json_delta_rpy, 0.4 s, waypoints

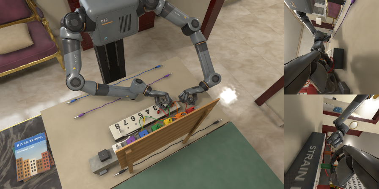R 577 91 924, 91 0 -41, 14 94 31, 0, tips 15 37 107, 25 54 109, 6 44 65, -13 41 58. L 597 221 895, 48 -51 -71, 54 81 -22, 13, tips 17 -26 107, 26 -67 109, 6 -43 75, -13 -40 67. Base. Camera 931 -296 1896, -44 26 -86, 47 88 3

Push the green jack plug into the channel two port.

{"right": {"position": {"x": 0.5, "y": -0.8, "z": -7.3}, "rotation": {"roll": -0.6, "pitch": 0.4, "yaw": -0.4}, "thumb": {"thumb_x": 2.4, "thumb_y": 5.4, "thumb_z": -1.7}, "index": {"index_x": -0.5, "index_y": -6.8, "index_z": -3.2}, "middle": {"middle_x": 0.0, "middle_y": 0.8, "middle_z": -1.8}, "ring": {"ring_x": 0.0, "ring_y": 1.3, "ring_z": -2.0}}, "left": {"position": {"x": 2.6, "y": -0.2, "z": 3.5}, "rotation": {"roll": 0.0, "pitch": 0.1, "yaw": 0.0}, "thumb": {"thumb_x": 0.2, "thumb_y": 0.1, "thumb_z": 0.1}, "index": {"index_x": -0.3, "index_y": 0.1, "index_z": -0.1}, "middle": {"middle_x": 0.0, "middle_y": -0.4, "middle_z": -0.3}, "ring": {"ring_x": 0.0, "ring_y": 0.0, "ring_z": 0.1}}, "base": {"forward": -0.1, "left": 0.0, "turn_left": 0.0}}
